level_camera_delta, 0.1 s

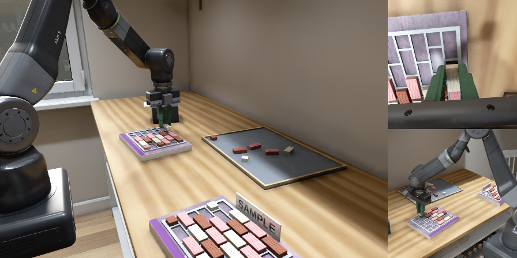R -111 313 980, 0 100 0, 87 0 50, 17. Base. Camera 370, -1 32 95, 100 2 0

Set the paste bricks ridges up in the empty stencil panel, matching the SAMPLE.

R500504500500500500483 B500500500
